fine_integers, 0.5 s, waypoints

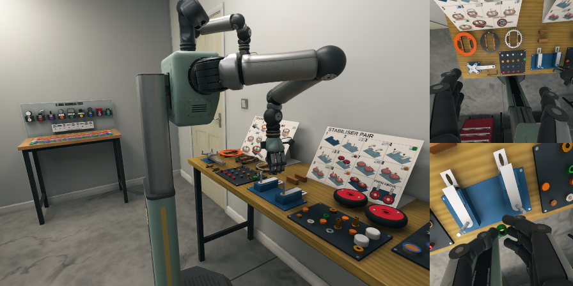R 360 -183 129, 0 -8 -100, -10 -99 8, 13, tips 0 -14 144, 23 11 145, 0 16 147, -23 10 145. L 431 225 529, 0 0 -100, 0 -100 0, 126, tips 0 76 145, 23 -74 147, 0 -74 147, -23 -74 147. Base. Camera -208 -980 495, 34 91 -24, 93 -36 -3
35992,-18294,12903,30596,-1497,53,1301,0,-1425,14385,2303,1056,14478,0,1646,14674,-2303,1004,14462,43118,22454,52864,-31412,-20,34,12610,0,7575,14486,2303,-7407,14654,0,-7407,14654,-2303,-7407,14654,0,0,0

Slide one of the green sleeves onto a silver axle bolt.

35377,-9299,12952,30608,2264,118,0,0,-761,14229,2303,956,14478,0,584,14286,-2303,980,14464,43095,22625,52827,-31423,-17,16,12610,0,7575,14486,2303,-7407,14654,0,-7407,14654,-2303,-7407,14654,9,5,0
